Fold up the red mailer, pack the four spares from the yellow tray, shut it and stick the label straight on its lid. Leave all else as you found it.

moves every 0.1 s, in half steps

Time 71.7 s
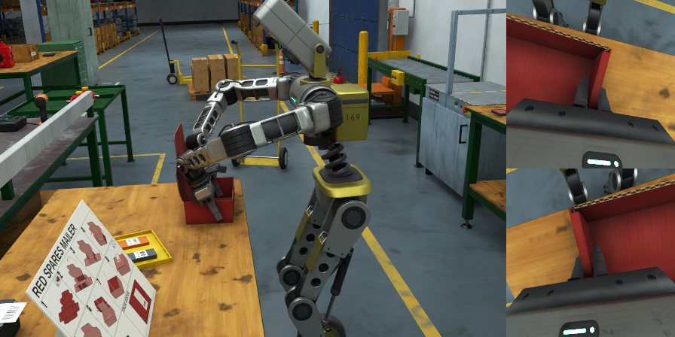C519 R461686710535594500501499400009e468601768 L463685652542591501505499400010e483606601

R502500498 L500500502
R500490500498498498500 L502490502502496500500
R498476500498496498500 L504476504502492500500
R496460502498494500500 L505460506502490502500
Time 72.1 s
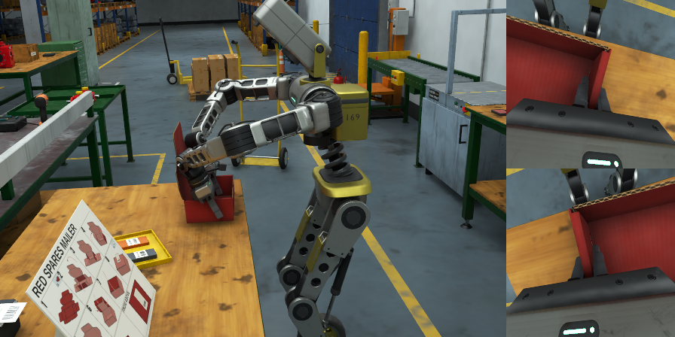C519 R461684710536593500503499400009e468600768 L464682652542591502506499400010e483605600

R498452506498492500500 L509454511502490502500
R501456512498492500500 L513458517502490502500
R503466514498494498500 L513466519502490502500
R503482510498496498500 L509480515
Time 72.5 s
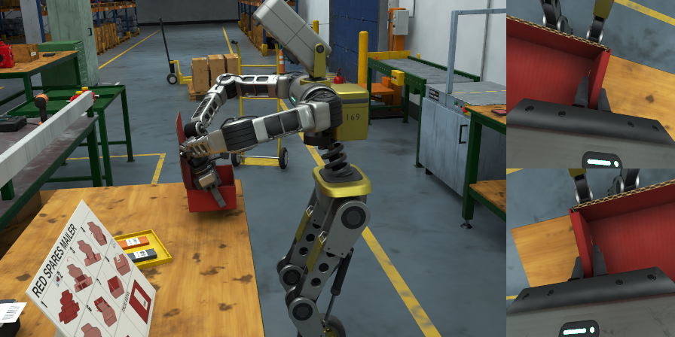C519 R460675713535594502508499400009e469595771 L467673655542591504512499401010e484601597

hold
R502500500
hold
B499500501
B493500509
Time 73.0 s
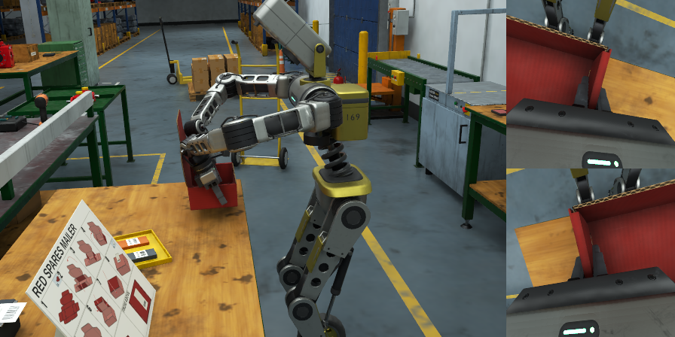C519 R461674713535594502509499400009e470594772 L468673656542591504512499401010e484601597

B481500523
R504500496 L500500500 B468499540
B457498553
L500500500 B450497563
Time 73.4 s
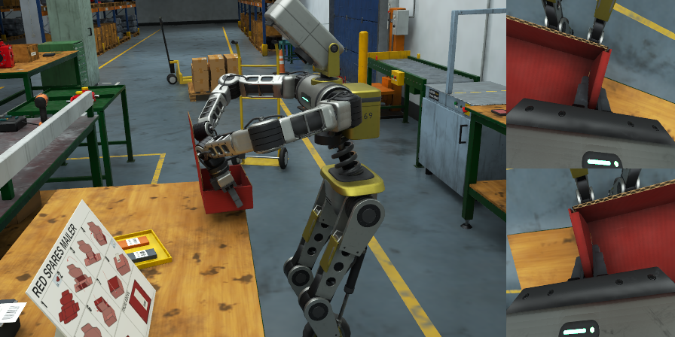C519 R471674704535593506519499402009e474595763 L484673648541591509523499403010e507601592

R503500496 L500500500502496502500 B447497567
B447497567
B451497562
B458497553
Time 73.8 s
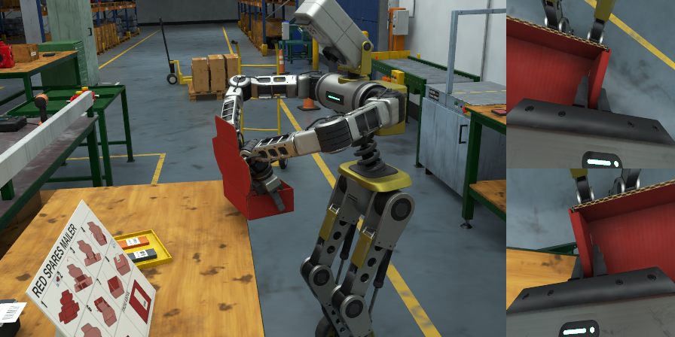C519 R493674690533594513538500408009e483595749 L517673638538591517542499409010e550601588

B469498541
R499502502 L495500502 B481499525
B496500511
L492500503 B512500513
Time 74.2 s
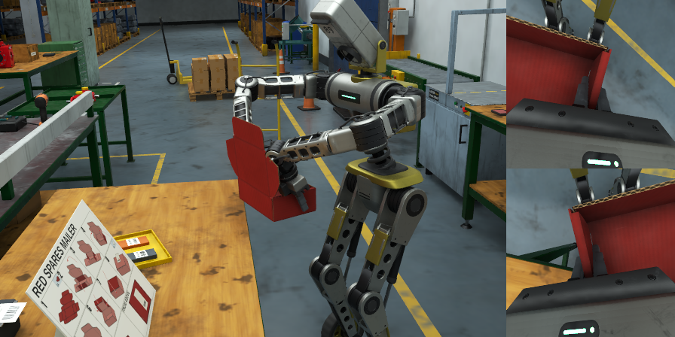C519 R502674687531594516546500411009e488595744 L531672636537591520550499413010e568601589

L493502501 B529501528
B542502543
L497502496 B548502550
R502500497 B546502548
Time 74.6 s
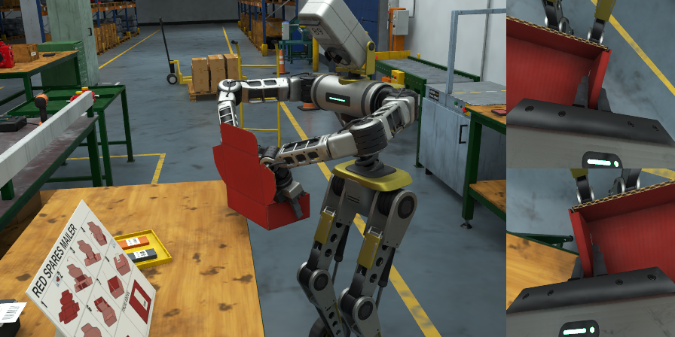C519 R490674668530593519556500417009e470595724 L524673621535591524559499419010e567601578

B535502537
B519501520
B506500502
R504498505 L498498506 B504500487
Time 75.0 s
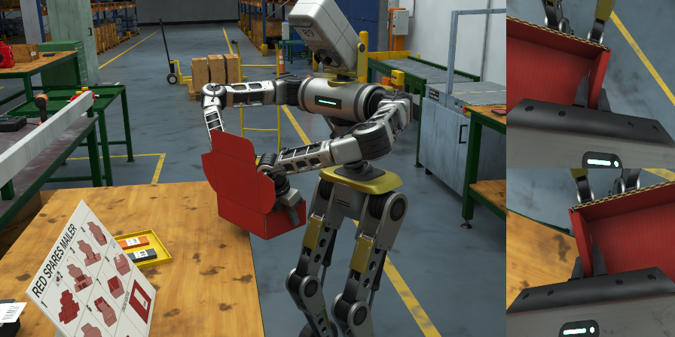C519 R484674655528593522562500421009e460595709 L521673611533591527565499424010e567601571

B510500474
B518499463
B524499453
R502500501 B529499444
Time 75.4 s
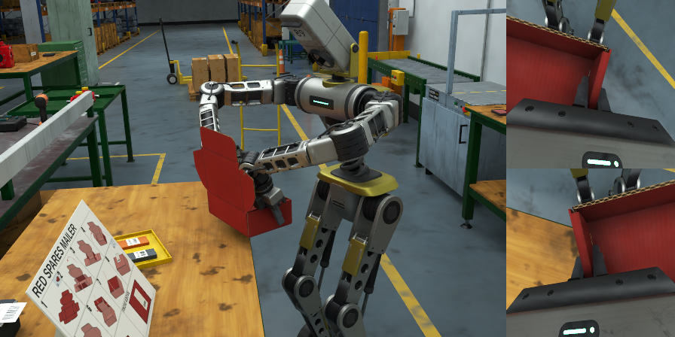C519 R476674661530593518553500415009e457595718 L508673613535591523556499417010e549601569

R502500501 L496498502501498503500 B532498435
B535497429
B537497425
B538498423
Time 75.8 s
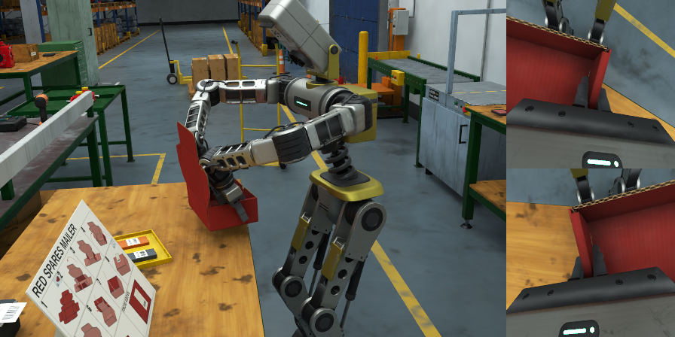C519 R459674676534594511534499406009e453595735 L481673622539591515537499407010e512601570

L497500501 B538498423
L498500501 B537497425
B535497429
B532498435
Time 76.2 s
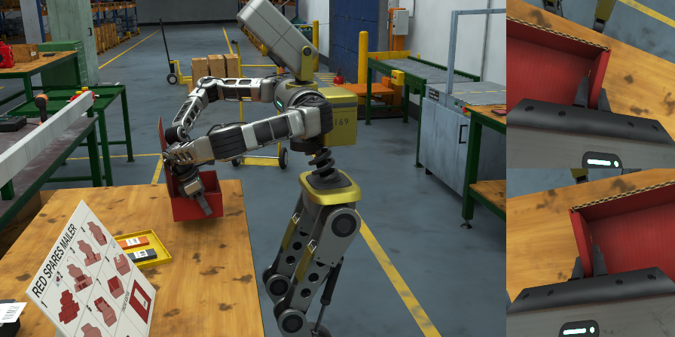C519 R445674694535594503511499401009e452595753 L454673637542591505515499401010e472601579

B529499443
B524499452
B519499462
B513500474
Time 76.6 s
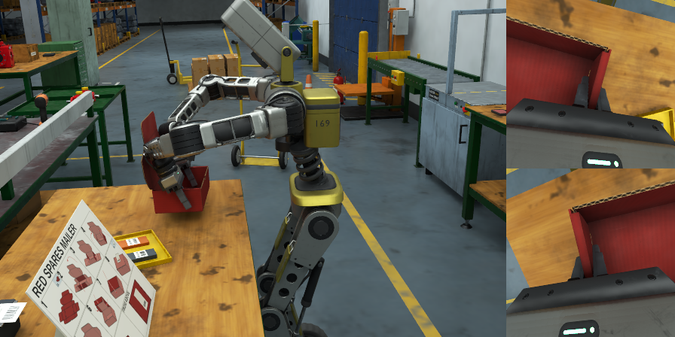C519 R438674708535593498496499400009e454595765 L438673650542591499500499400010e448601590

L500500500502496502500 B506500486
R502500494 L500500498
hold
hold
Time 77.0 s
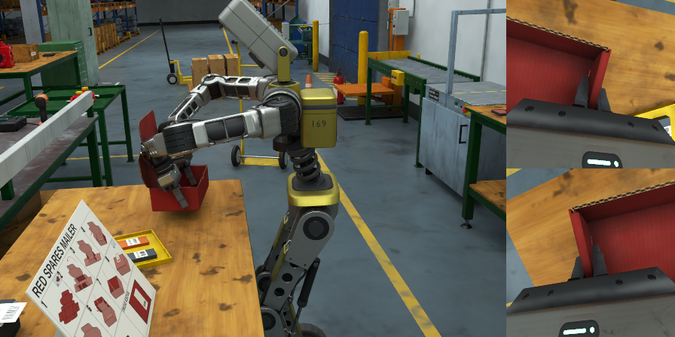C519 R438674710535594497494499400009e455595767 L436673652542591498498499400010e444601592

hold
hold
hold
R490516501500500500500 L490516499500500500500
